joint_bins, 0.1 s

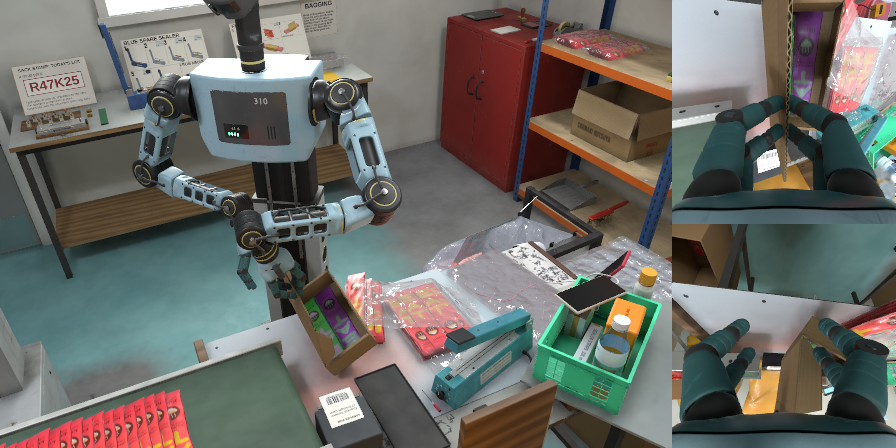R joints -10 33 -69 120 -18 -56 -56, 216 15 118, 40 41 -82, -71 71 0, 71, tips 19 -43 131, 19 43 131, -19 43 131, -19 -43 132. L joints 48 29 -70 101 60 -115 9, 370 151 229, -24 29 -92, -52 77 38, 0, tips 18 6 130, 19 -6 129, -19 -6 129, -19 6 131. Torso joints 802. Base. Camera 1362 506 1114, -81 -19 -56, -20 98 -5

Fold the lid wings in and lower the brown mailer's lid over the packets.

128 128 128 128 128 128 128 161 128 128 128 128 128 128 128 128 128 128 128 128 134 126 120 123 134 129 129 0 128 128 128 128 128 128 128 128 128 128 128 128 128 128 128 128
